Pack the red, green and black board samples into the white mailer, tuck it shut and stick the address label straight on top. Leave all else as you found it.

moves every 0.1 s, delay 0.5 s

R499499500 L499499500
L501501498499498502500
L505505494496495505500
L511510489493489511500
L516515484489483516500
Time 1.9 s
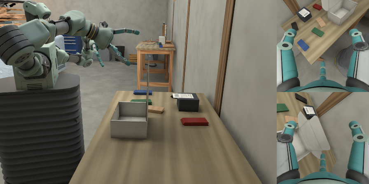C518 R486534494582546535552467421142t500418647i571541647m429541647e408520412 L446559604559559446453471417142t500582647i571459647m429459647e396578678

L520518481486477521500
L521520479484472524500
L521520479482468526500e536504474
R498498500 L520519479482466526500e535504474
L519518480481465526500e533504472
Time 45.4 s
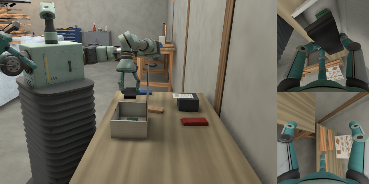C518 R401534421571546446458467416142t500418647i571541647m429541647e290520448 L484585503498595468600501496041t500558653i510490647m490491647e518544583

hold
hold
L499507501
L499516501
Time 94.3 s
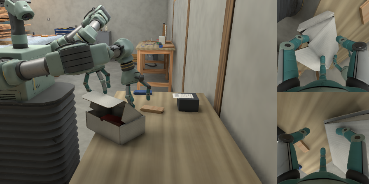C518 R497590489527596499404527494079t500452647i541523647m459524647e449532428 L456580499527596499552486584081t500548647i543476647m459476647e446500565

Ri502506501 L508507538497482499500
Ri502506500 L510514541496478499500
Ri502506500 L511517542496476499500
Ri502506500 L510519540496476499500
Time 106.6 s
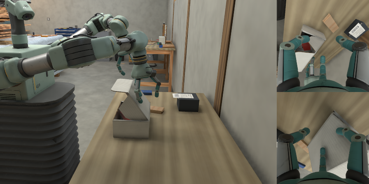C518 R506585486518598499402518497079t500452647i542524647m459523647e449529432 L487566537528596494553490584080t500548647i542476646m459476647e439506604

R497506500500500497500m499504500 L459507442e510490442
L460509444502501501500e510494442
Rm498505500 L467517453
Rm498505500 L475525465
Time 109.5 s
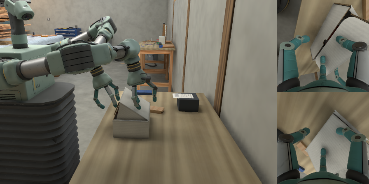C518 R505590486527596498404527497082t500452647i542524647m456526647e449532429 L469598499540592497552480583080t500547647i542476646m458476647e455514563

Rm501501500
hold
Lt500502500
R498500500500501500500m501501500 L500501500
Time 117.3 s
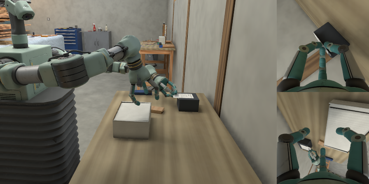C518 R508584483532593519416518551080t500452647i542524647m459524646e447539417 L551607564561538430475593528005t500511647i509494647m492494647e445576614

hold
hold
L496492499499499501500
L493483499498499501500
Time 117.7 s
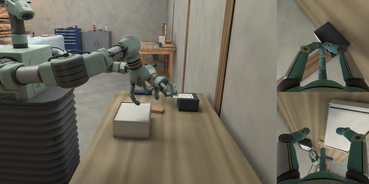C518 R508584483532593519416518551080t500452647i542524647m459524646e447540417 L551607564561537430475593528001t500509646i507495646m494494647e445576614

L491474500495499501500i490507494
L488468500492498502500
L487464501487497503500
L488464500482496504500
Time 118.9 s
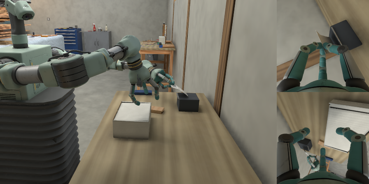C518 R508584483532593519416518551080t500452647i542524647m459524646e447539417 L546590564564521426468595500000t500509645i506497645m494496646e438574623

L498498499
hold
hold
hold
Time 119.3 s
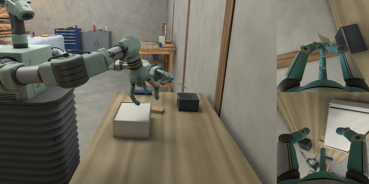C518 R508584483532593519416518551080t500452647i542524647m459524646e447539417 L544585564565514425465593486000t500509645i506497645m494496646e437575624

L498498498
L498495495
L496491490501501500500
L494486485
L492483480502502500500e505482500
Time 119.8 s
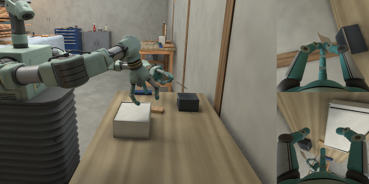C518 R508584483532593519416518551080t500452647i542524647m459524646e447539417 L544585564565513425465593486000t500509645i506497645m494496646e437576624

L490480475502503500500e506477500
L487478471502503500500e506471501
L484476467503504500500e506469500
L480476464503504500500e505468500
L477477462503504500500e504464500
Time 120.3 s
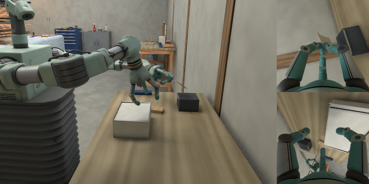C518 R508584483532593519416518551080t500452647i542524647m459524646e447539417 L544583562565513425465593487000t500509645i506497645m494496646e437575624

L473479460503504500500e505462499
Re501503502 L469481459504504500500e503458498
L463484457504504500500e501456497
L458488457505504500500e501459496
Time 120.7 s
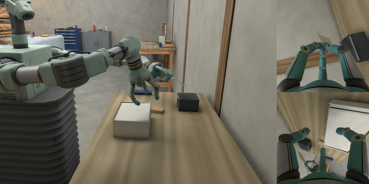C518 R508584483532593519416518551080t500452647i542524647m459524646e447539417 L540576553562515423465593490000t500509645i506497645m494496646e438564626

L454495459505503500500e499466497
L451500463505503500500
L447507467505503500500e498486499
L445513471505502500500e496499504
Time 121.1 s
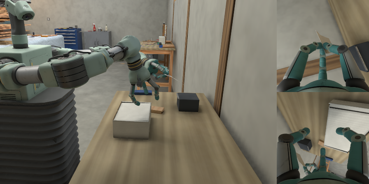C518 R508584483532593519416518551080t500452647i542524647m459524646e447540417 L532570541559518421465593495000t500509645i506497645m494496646e438551626

L444518476505502500500e495510507
L443523480505502500500
L448523487504502500500
L455521492503501500500
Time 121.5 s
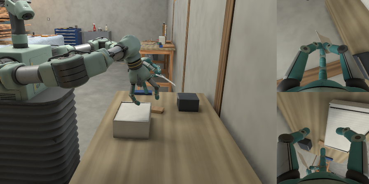C518 R508584483532593519416518551080t500452647i542524647m459524646e447540417 L518569528556522420465594500000t500509645i506497645m494496646e437541626

L462517495503501500500e495518506
L470514497e495515507
L479509498e497511504
L487505499e498508503
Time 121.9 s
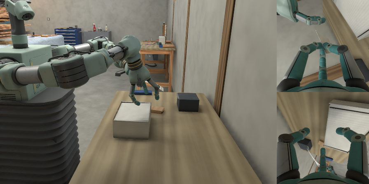C518 R508584483532593519416518551080t500452647i542524647m459524646e447540417 L502575521555525420465594506000t500509645i506497645m494496646e435545628

Le500503500
hold
hold
hold
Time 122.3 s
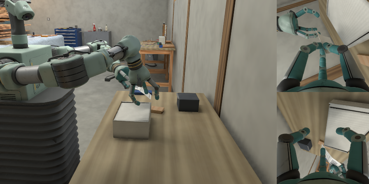C518 R508583483532593519416518551080t500452647i542524647m459524646e447540417 L491580520554527420465593508000t500509645i506497645m494496646e434549630

hold
Rt500501500i499500500 L499499498
Rt500509500i492496500m508495500 L498500490501500499500
Rt500512500i490494500m510494500 L497502481
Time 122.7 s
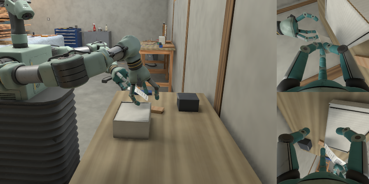C518 R508584483532593519416518551080t500452647i542524647m459524646e447540417 L489582520554527421465593509000t500509645i506497645m494496646e433551631

Rt500512500i490494500m510494500 L496503471501500498500
Rt500513500i490494500m510494500 L495504464
Rt500513500i489494500m510494500 L495506462501499498500
Rt500513500i489494500m510494500 L494509463501499498500
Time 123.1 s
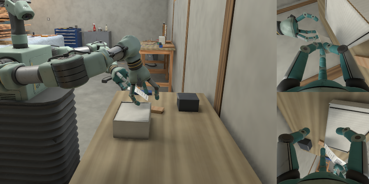C518 R508584483532593519416518551079t500453647i541524647m459524646e447540417 L488582519554527420465593509000t500509645i506497645m494496646e433551631

Rt500506500i490494500m510494500 L495514472
Rt500505500i495497500m504498500 L496519481
Ri496498500m504498500 L498522490500500499500
R499499502t500507497i493496497m507496497 L499522496
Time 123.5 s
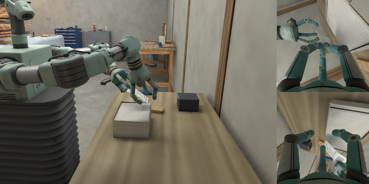C518 R508584483532593519416518551053t500467647i531518647m470518646e447540417 L488583513554527421467594510000t500509645i506497645m494496646e438553626

R498501511t500501500i498499500m502499500 L499516499
R497504522t500499500
R495508535i502501501
R494511544
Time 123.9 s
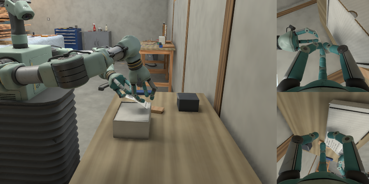C518 R508584483532593519416518551028t500479647i519511647m480511647e447540417 L487588502555527421468594510000t500509645i506497645m494496646e446561617

R494517543 L499499500
R494521536
R496524524501501499500
R497524513
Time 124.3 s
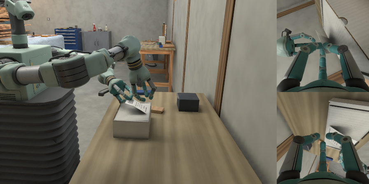C518 R508584486532593519416518551022t500481646i516509647m483510646e448540420 L487593502555527421468594510000t500509645i506497645m494496646e445565617

R498523505
R498521501500500500500
R499520500
R499518500
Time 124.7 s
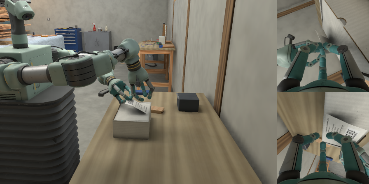C518 R507590499532593519416518551023t500480646i517510647m483510646e452543429 L487593502555527421468594510000t500509645i506497645m494496646e445565617

R499513500
hold
hold
Ri503503502
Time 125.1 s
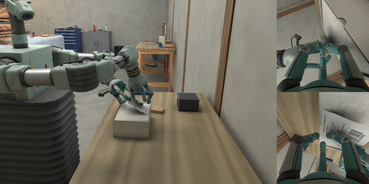C518 R506596501532593519417518552023t500480646i517510647m483510647e452547429 L487593502555527421468594510000t500509645i506497645m494496646e445565617

hold
Ri504504502
Ri505504502 Lt500503499i503499500m497499500
Ri506505503
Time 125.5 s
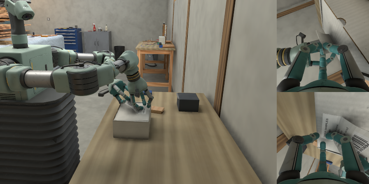C518 R506601502532593519416518552022t500480646i515508645m483510647e452550429 L486593502555527421468594510000t500509645i506496646m494497646e445565617

Lt500504500
Ri506505503 Lt500504500i503499500m498498500
Lt500504500i503498500m498498500
Ri507506504 Lt500504500m498498500
Lt500504500i502498500m497499500
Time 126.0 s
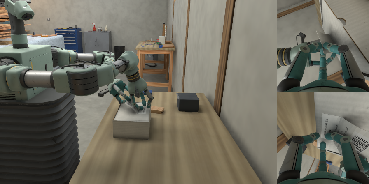C518 R506601502532593519416518552022t500480646i515508645m483510647e452550429 L487593502555527421468594510003t500511645i507496645m492496646e445565617

Ri508506504 Lt500504500i503498500m497499500
Lt500505500m497499500
Ri508507504 Lt500506501i503499500m498498500
Ri509507504 Lt500507502i503499500m498498500
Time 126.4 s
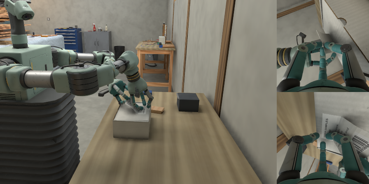C518 R506601502532593519416519552022t500480646i515508645m483510647e452550429 L487593502555527421469594510009t500514644i510494645m491494646e445565617

Lt500507503i503498500m498498500
Li503498500m497499499
Ri509508504 Lt500500502i504498501m497499500
Ri510508504 Lt500496501i504498501m497498500
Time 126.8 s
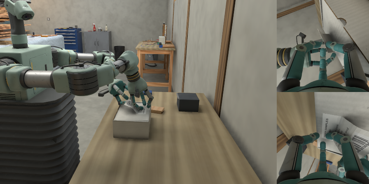C518 R506601502532593519416519552022t500480646i515509646m483510647e452550429 L487593502555527421468594510016t500519644i513492645m487493646e445565617

Lt500495500i504498501m496498501
R498503499 L497499499t500493498i504498501m496498501
Ri511508504 L493499499i504498501m496498501
L489499499t500499498i503498500m496498500
